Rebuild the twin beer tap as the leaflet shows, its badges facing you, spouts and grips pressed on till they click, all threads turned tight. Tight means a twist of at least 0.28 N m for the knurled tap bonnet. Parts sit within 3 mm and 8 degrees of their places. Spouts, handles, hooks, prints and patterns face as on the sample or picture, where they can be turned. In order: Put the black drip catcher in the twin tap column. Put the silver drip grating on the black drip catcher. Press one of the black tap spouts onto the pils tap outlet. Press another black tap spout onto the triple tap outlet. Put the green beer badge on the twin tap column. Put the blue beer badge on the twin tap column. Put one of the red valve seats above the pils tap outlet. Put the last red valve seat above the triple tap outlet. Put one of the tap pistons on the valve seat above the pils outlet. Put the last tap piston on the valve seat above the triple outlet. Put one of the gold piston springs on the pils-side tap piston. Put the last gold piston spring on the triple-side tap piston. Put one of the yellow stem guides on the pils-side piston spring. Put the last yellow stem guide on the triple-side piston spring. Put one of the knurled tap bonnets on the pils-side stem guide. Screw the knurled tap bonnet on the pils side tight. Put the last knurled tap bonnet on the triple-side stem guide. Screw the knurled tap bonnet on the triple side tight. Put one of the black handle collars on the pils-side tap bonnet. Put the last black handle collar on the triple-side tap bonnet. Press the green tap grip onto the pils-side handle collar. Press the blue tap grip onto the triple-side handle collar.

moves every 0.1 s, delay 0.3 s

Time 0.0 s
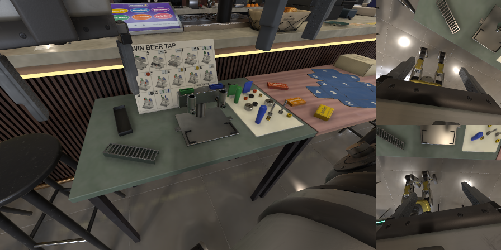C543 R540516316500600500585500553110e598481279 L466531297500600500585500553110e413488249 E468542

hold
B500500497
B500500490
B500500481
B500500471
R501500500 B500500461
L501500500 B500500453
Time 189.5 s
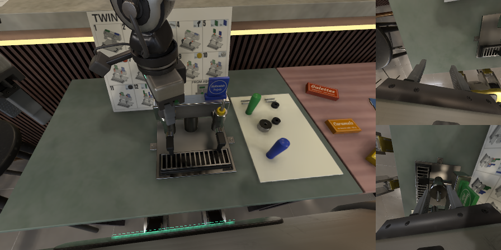C555 R488569306500600500464500593042e544472290 L425557295500600500597500475060e373523250 E494555

R501500499500501500514
hold
hold
hold
R499496501
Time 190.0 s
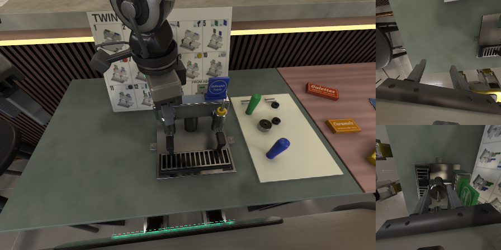C555 R488569306500600500466500594054e544472290 L425557295500600500597500475060e373523250 E494555

R499491500
R502481500500498500500
R506469501500495500500
R514464503500486500500
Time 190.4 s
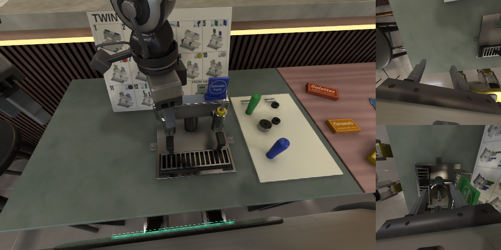C555 R488568306500600500467500594055e545472289 L425557295500600500597500475060e373523250 E494555

R526469506500474500500
R536481508499466500500
R540493509499462500500
R540501508500460500500
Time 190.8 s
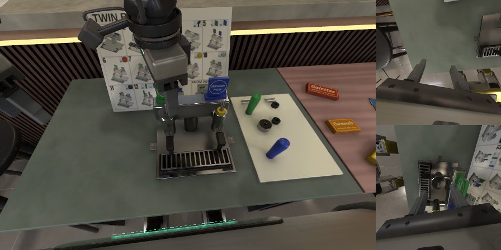C555 R492556307500600501453500588055e557469287 L425557296500600500597500475060e373523250 E494555

R539503508500460499500
R540503508500460499500e540516500
R540503508500460500500e540517497
R540503508500460500510
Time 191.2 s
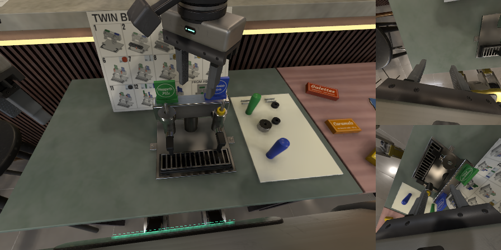C555 R509553310499600500413500550055e576475290 L425557295500600500597500475060e373523250 E494555

R540504509500461500500
R540504509500461499500
R540503509501460499500
R539505508500460500500
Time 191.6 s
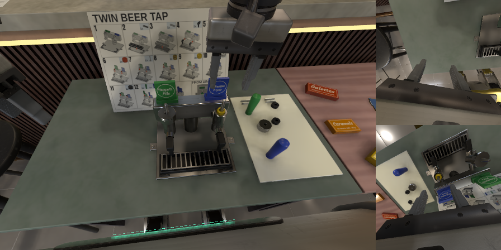C555 R526554314500600500400500493065e594484288 L425558296500600500597500475060e373523250 E494555

R540509508500460500500e528523485
R540517509500460500500
R539524508500461499500
R535534507500465499500
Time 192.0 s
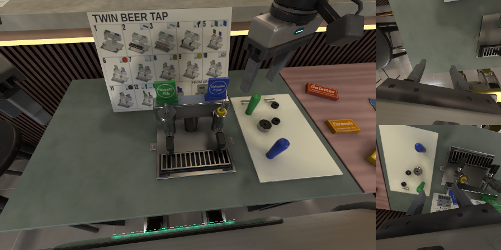C555 R543557317499600500420499440065e608495282 L425558295500600500597500475060e373523250 E494555

R529541506500470500500e517533492
R522547505500477500500
R515550504501485500500e507526499
R509549502501491500500e502521503
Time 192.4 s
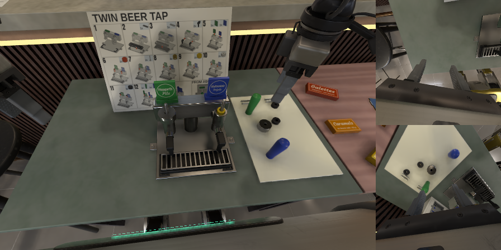C555 R559568321500600500462500407065e617508277 L425558295500600500597500475060e373523250 E494555

R504546501500495500500e500519506
R502537500e499515506
R500524500e498511505
R500512500e499507502
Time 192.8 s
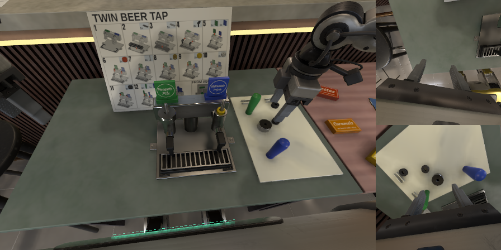C555 R565589322500600500482500402065e619517278 L425557295500600500597500475060e373523250 E494555

R500505500
hold
hold
hold
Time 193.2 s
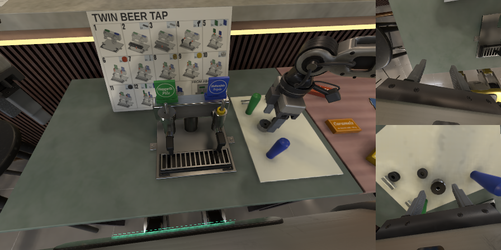C555 R565598322500600500483500401065e619520279 L425557295500600500597500475060e373523250 E494555

hold
R499503500
R499506501
R499511501
R499513501
R499512500
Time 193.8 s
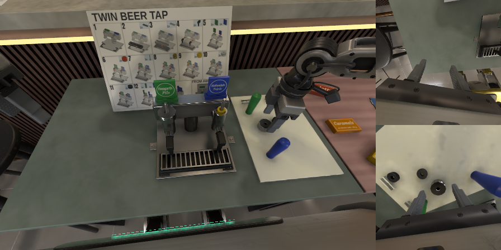C555 R565599322500600500483500401065e618520280 L425557296500600500597500475060e373523250 E494555

R499508500
R500504500
R500501500500500500473
hold
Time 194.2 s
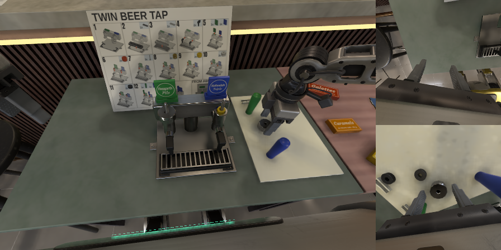C555 R565604322500600500483500401065e617522281 L425557295500600500597500475060e373523250 E494555

hold
hold
hold
hold
hold
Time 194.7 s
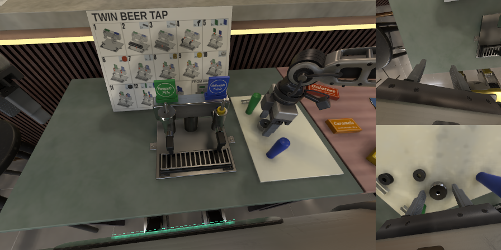C555 R565604322500600500483500401050e617522281 L425557295500600500597500475060e373523250 E494555

R500494500
R500486500500499500497
R499473500501498500500
R496462498500497500500
R490454497500492500500
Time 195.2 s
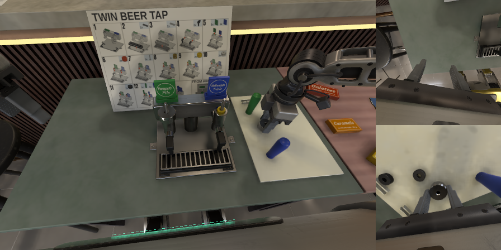C555 R565603322500600500483500401040e618521281 L425557295500600500597500475060e373523250 E494555

R484452495500487500500e496482502
R477453494500481500500
R471456492500475500500
R466462490499471499500
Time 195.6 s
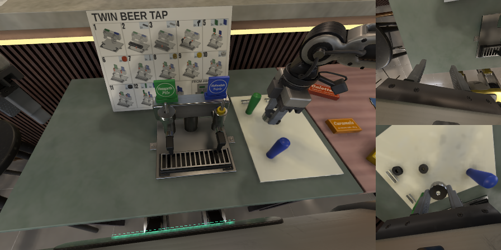C555 R562586321500600500492500400040e618516279 L425557295500600500597500475060e373523250 E494555

R461466488499468499500
R459468488500466500500
R459469488500465501500e473478519
R458470488500464501500e470477518
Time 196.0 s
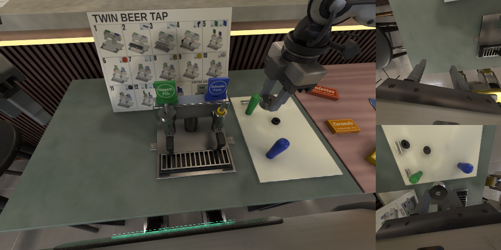C555 R549569318501600500529500404040e611508286 L425558295500600500597500475060e373523250 E494555

R459473488500465500500e468480518
R463482489500469500500e470487517
R469493491499474500500e475493515
R482505495499484501500
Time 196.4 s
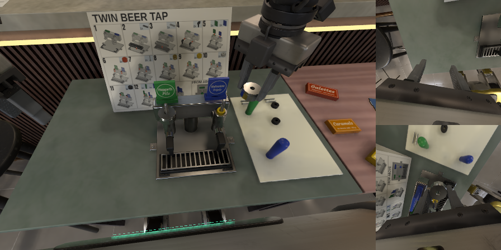C555 R531556312500600501573500432040e599499294 L425558295500600500597500475060e373523250 E494555

R493511498
R500508500
hold
R500500500
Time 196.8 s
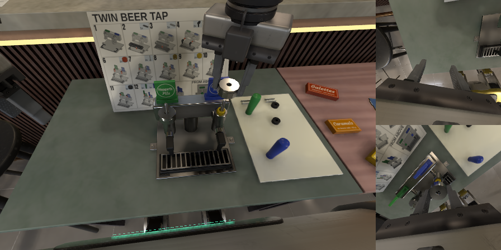C555 R520554309500600500591500458040e592498299 L425558295500600500597500475060e373523250 E494555

hold
hold
hold
hold
R501503500500500500504
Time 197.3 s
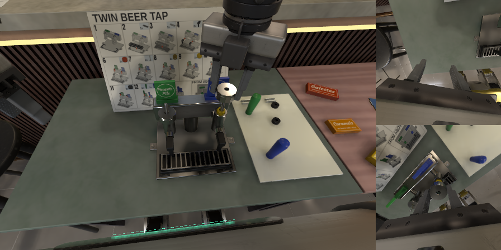C555 R520556309500600500591500458040e592498299 L425558295500600500597500475060e373523250 E494555

R501507499
R501509499
R500510500
R500515500
R500520500
R500520500
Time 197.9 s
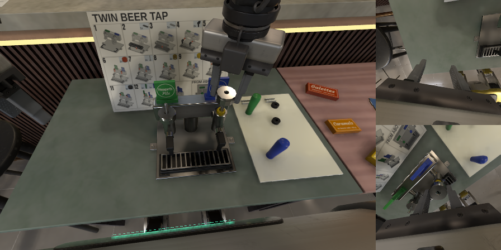C555 R521559309500600500591500458040e592500299 L425558295500600500597500475060e373523250 E494555

R500517500
R500511500
R500507500
R500504500
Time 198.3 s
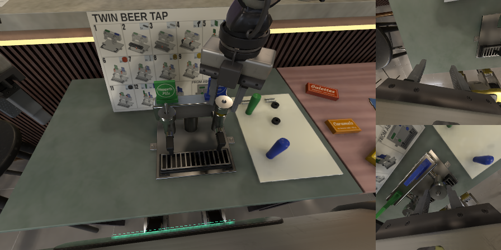C555 R521567309500600500591500458040e592504301 L425558295500600500597500475060e373523250 E494555

hold
hold
R501501500500522499500e499492498
R501501500500545499500
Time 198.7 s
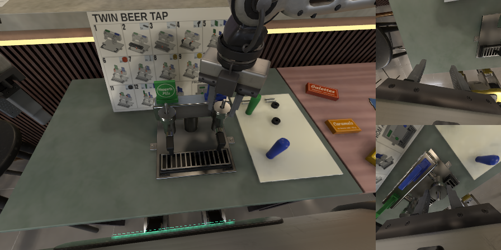C555 R520569309499600500591500458040e592505302 L425558296500600500597500475060e373523250 E494555

R501501500500555499500
R501501500500556499500
R501501500500557499500e497491498
R502501500500557499500
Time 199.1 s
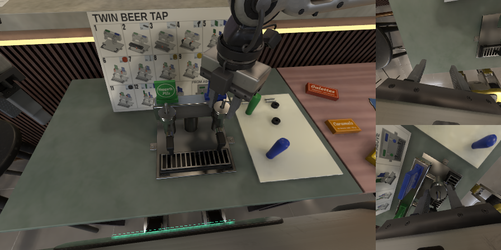C555 R520569309499600500558500419040e591502301 L425558295500600500597500475060e373523250 E494555

R502501500500556499500e497488496
R502501499500556499500
R502501499500556500500
R501501499499556500500e496489497
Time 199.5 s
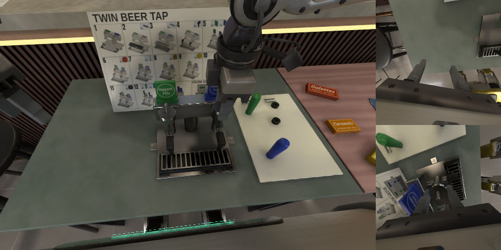C555 R520569309500600500480500402040e590498300 L425558295500600500597500475060e373523250 E494555

R501501499499556500500
R501501499499557500500
R501501498499557500500e495489495
R501501498499556500500
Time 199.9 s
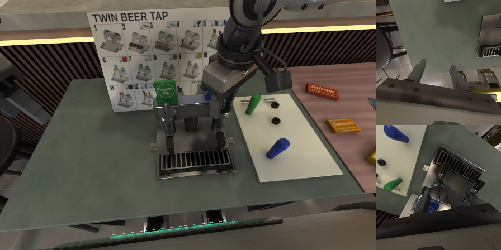C555 R520569310500600501415500447040e589494298 L425558296500600500597500475060e373523250 E494555

R501500498499556500500
R500500498499556500500e494487495
R500500498499556501500
R500500498500556501500
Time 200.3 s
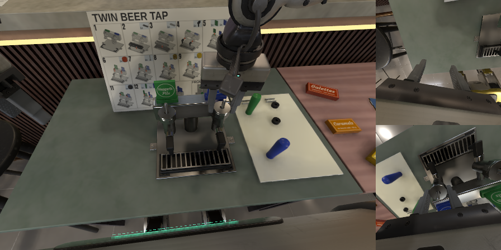C555 R521569309500600501404500526040e587489296 L425557295500600500597500475060e373523250 E494555

R500500499500556501500e491485492
R500500499500552500500
R500500499500534500500
hold
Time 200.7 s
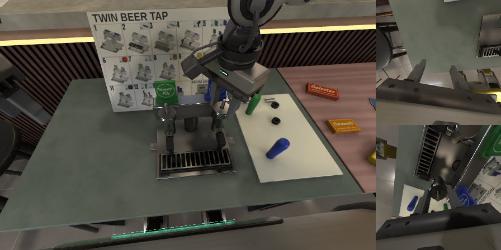C555 R521569309500600500453500588040e584483293 L425558295500600500597500475060e373523250 E494555

hold
hold
R499500499500500500511
hold
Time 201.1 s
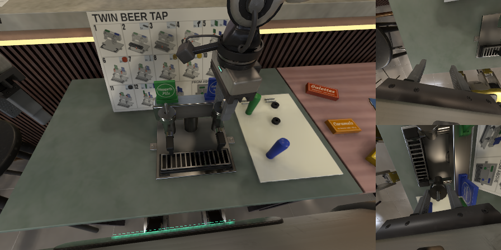C555 R521569309500600500481500598040e582481292 L425558295500600500597500475060e373523250 E494555

hold
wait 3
R500500500500488500500
R500500500500466500500
R500500500500451500500
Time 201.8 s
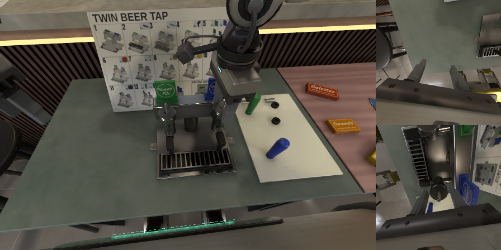C555 R520569309500600500481500598051e582481292 L425558295500600500597500475060e373523250 E494555

R500501500500446500500
R500500500500445500500
R500500500500445500500e506511505
R500500500500446500500
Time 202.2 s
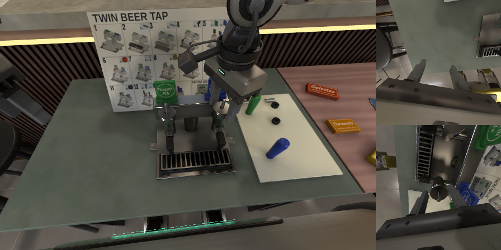C555 R520569309500600500435500576051e585486295 L425558295500600500597500475060e373523250 E494555

R500500500500445500500
R500500500500445500500
R500500500500445500500e504510504
R500500500500445500500
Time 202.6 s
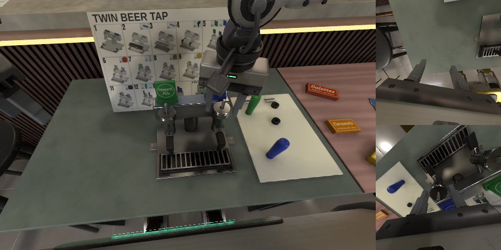C555 R520569309500600500400500506051e588491297 L425558296500600500597500475060e373523250 E494555

R500500500500445500500
R500501500500446500500e503510503
R500501500500446500500
R500500500500445500500
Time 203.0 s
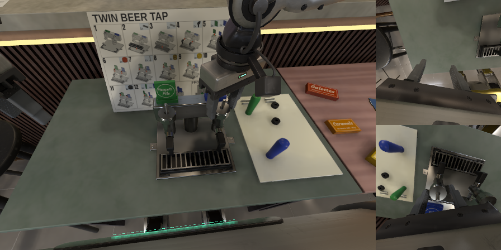C555 R520570309500600500427500432051e590496299 L425558296500600500597500475060e373523250 E494555

R500499500500445500500e502508503
R500500500500445500500
R500500500500445500500
R500501500500445500500e501507502
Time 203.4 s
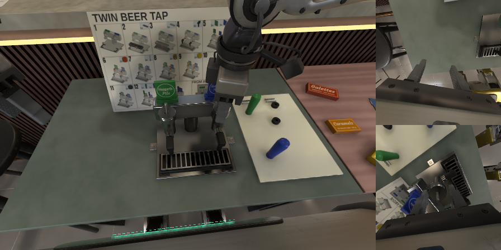C555 R520569309500600500498500400051e591500300 L425557295500600500597500475060e373523250 E494555

R500500500500445499500
R500500500500445499500
R500500500500445500500
R500500500500446500500e502506501
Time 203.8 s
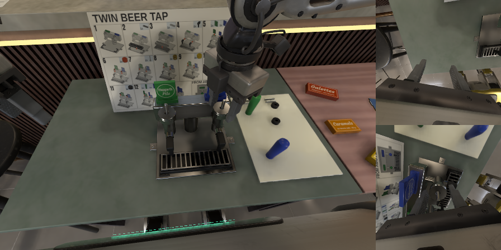C555 R520570309500600500571500429051e591503301 L425558295500600500597500475060e373523250 E494555

R500500500500446500500
R500500500500445500500
R500500500499445500500e500507502
R500500500500457500500
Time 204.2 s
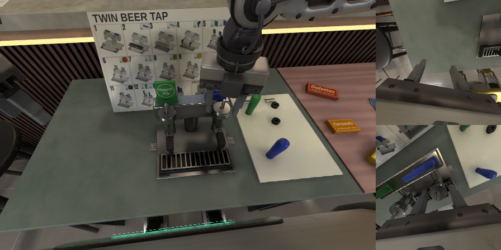C555 R520569309500600501600500502051e592506302 L425558295500600500597500475060e373523250 E494555

R500500500500478500500
hold
hold
hold
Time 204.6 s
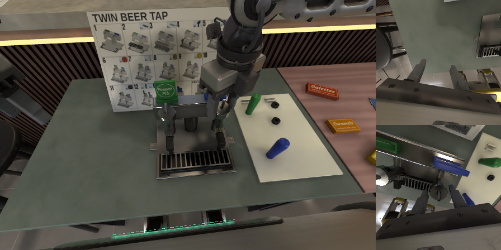C555 R520569309500600500577500564051e592509303 L425557295500600500597500475060e373523250 E494555

R500500500500501500486
hold
R499500500500500500500
hold
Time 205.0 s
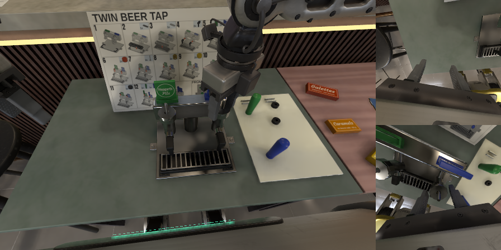C555 R520569309500600500576500565045e592509303 L425557295500600500597500475060e373523250 E494555

R499500500500512500496
R499500500500534500500e499494499
R500500500500551500500
R500500500500556500500
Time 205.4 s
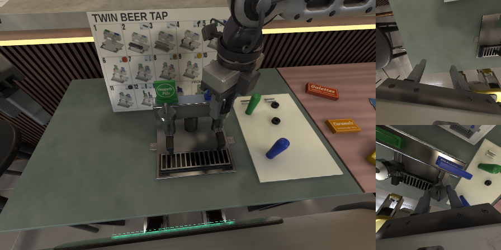C555 R521569309500600500580500560040e592509303 L425557295500600500597500475060e373523250 E494555

R500500500500557500500e498492498
R500500500500557500500
R500500500500557500500
R500500500500556500500e498490497
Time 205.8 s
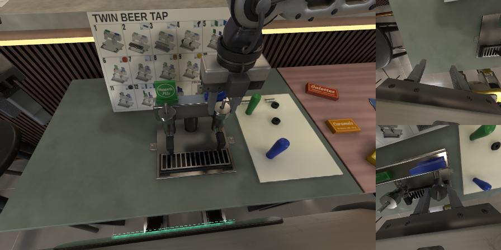C555 R520570309500600500599500487040e592506302 L425558295500600500597500475060e373523250 E494555

R500500500500556500500
R501500500500557500500
R501499499500557500500
R501499499500557500500e496490497
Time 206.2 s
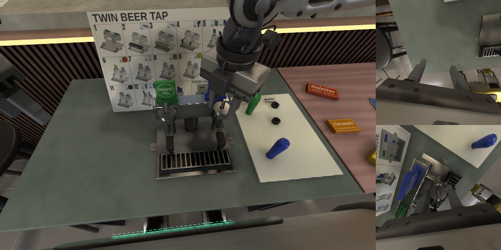C555 R520569309500600500558500418040e591502301 L425557295500600500597500475060e373523250 E494555

R501499499500556500500
R501499499500556500500
R501499499500557500500e497488496
R501499499500557500500
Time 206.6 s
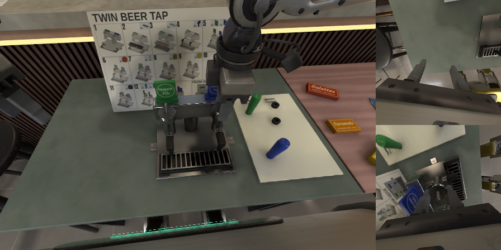C555 R520570309500600500478500402040e590499300 L425557295500600500597500475060e373523250 E494555

R501499498500557500500
R501499498500556500500e496488495
R500499498500556500500
R500499498500557500500
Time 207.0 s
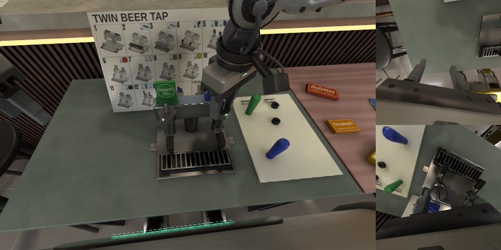C555 R520570309500600500413500451040e589495298 L425558295500600500597500475060e373523250 E494555

R500499498500557500500e494486494
R500499498500556500500
R500499498500556500500
R500499498500557500500e492485493
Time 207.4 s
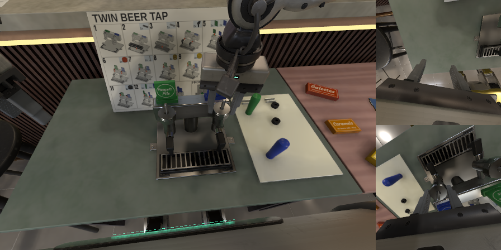C555 R520570309500600501405500531040e587489296 L425558295500600500597500475060e373523250 E494555

R499499498500557500500
R499499498500556501500
R499498499500544501500
R499498499500522500500
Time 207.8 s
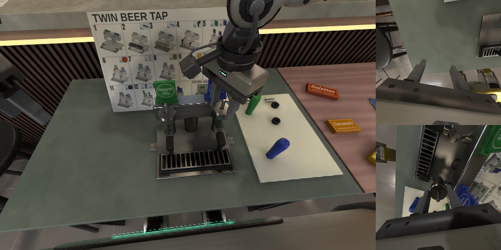C555 R521570309501600500459500591040e583483294 L425558295500600500597500475060e373523250 E494555

R499498499500506500500
hold
hold
R499498499500499500511
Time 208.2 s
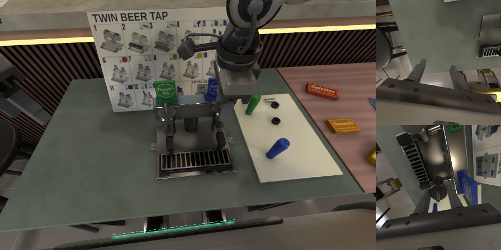C555 R521570309500600500498500600040e582480292 L425558295500600500597500475060e373523250 E494555

hold
hold
R500500500
R500501500500488500500
R500500500500466500500
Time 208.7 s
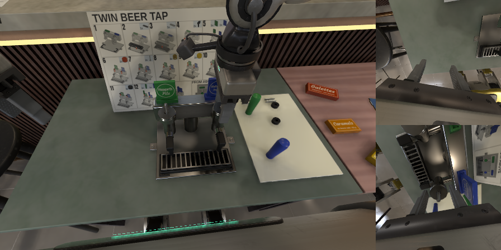C555 R520569309500600500497500600051e582480292 L425558296500600500597500475060e373523250 E494555

R500500500500450500500e508512506
R500500500500445500500
R500500500500444500500
R500500500500444500500
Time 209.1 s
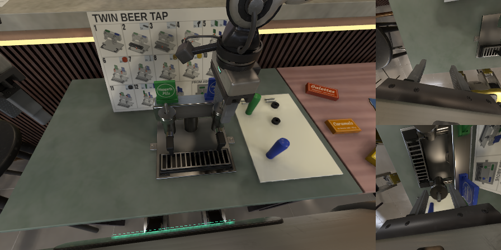C555 R520569309500600500466500594051e584483294 L425558295500600500597500475060e373523250 E494555

R500500500500444500500e506512505
R500500500500444500500
R500500500500444500500
R500500500500444500500e504511504
